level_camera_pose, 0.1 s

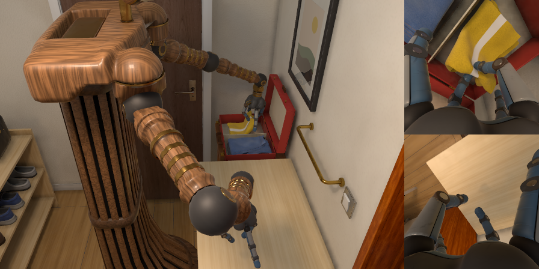R 130 1102 861, 0 100 0, 92 0 39, 30, tips 0 -25 179, 144 0 159, 0 25 178, -145 0 159. L 314 1242 1901, -11 99 -1, -99 -11 -5, 7, tips 0 20 177, 116 0 177, -1 -6 175, -116 0 177. Base. Camera 1341, 0 58 81, 100 1 0
R533776465500600500592500539030t500500500i500500500m500500500r500500500 L579811725489599499401489495007t500500500i500500500m500500500r500500500 B500500500

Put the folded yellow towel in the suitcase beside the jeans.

R533776465500600500592500539031t500500501i502500498m500501501r498500498 L579811725489599499401489495000t500482490i501500500m501524482
